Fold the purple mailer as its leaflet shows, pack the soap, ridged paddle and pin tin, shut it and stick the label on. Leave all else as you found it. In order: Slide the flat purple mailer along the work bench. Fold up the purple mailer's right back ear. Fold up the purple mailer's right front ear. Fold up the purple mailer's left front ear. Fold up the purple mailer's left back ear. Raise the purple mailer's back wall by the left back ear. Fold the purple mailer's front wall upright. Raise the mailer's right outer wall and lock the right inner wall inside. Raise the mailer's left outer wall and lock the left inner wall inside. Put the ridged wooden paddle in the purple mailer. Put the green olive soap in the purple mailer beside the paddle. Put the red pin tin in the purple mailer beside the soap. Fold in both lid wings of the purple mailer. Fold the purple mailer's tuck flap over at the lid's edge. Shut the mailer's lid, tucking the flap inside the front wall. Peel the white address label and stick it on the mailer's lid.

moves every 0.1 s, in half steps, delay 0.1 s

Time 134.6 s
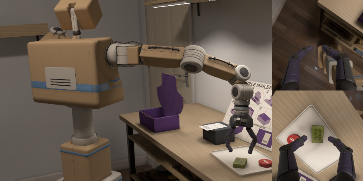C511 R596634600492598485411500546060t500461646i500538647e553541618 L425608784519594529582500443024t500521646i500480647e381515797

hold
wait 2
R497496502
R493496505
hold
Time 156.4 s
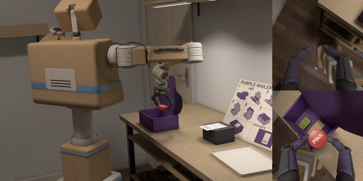C511 R527618740507587550587520454048t500468645i500532646e556539672 L425608784519594529582501443024t500521646i500480647e382515796

R480520621494520480500e418498662
R494520614491524480500e399498643
R501516597492524481500e406498614
R505512570493520486500
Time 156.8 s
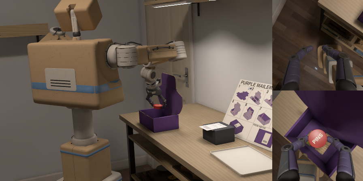C511 R524622765525587543581505441047t500468645i500532646e537539702 L425608784519594529582500443024t500521646i500480647e382515796

R507504534
R506500508
R505498497
hold
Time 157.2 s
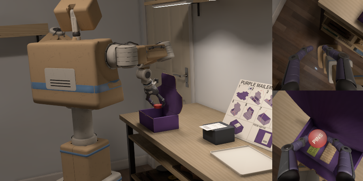C511 R525624772532587538577500436047t500468645i500532646e532540706 L425608784519594529582500443024t500521646i500480647e382515796

hold
hold
R502498496
hold
R501498494
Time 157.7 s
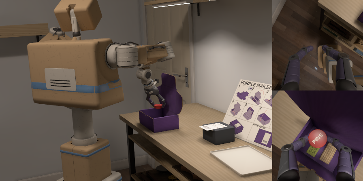C511 R525624772532587539577500436047t500468645i500532646e532540706 L425608784519594529582500443024t500521646i500480647e382515796

hold
hold
R501498497
R503508498
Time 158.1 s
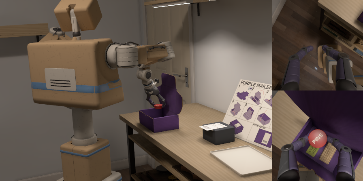C511 R525624772532587539577500436047t500468645i500532646e532540706 L425608784519594529582500443024t500521646i500480647e382515796

R508528502
R512546504
R515560504
R514558503
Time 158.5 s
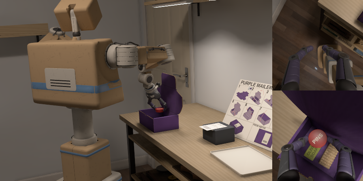C511 R528634773532587538577500436047t500468645i500532646e531546706 L425608784519594529582500443024t500521646i500480647e382515796

R507546500
R502536499
R501528497
R501526497
